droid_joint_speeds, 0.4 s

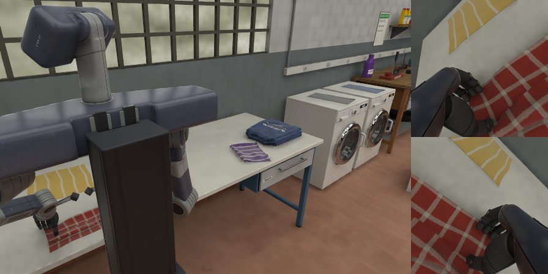R joints 46 13 -73 86 -6 -58 32, 487 -120 816, -2 0 -100, 100 -2 -2, 47, tips 15 18 125, 21 80 125, 4 80 125, -13 76 122, -28 78 109. L joints 40 51 -112 85 12 -56 77, 490 103 816, -2 0 -100, -100 2 2, 49, tips 15 -17 124, 21 -81 125, 4 -81 124, -12 -77 122, -28 -79 110. Torso joints 680. Base. Camera -585 196 1611, 71 -58 -40, -63 -77 0

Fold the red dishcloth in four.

[0.12, -0.09, -0.06, 0.06, -0.05, 0.00, -0.06, 0.32, -0.001, -0.013, 0.000, 0.000, 0.017, 0.000, 0.000, 0.019, 0.002, 0.000, 0.015, 0.000, 0.000, 0.015, 0.000, 0.05, -0.01, -0.04, 0.06, -0.04, -0.03, 0.02, 0.30, 0.000, 0.018, 0.000, 0.001, -0.020, -0.002, -0.002, -0.018, -0.001, 0.000, -0.016, 0.000, 0.000, -0.013, 0.000, 0.000, 0.000, 0.000, 0.000]
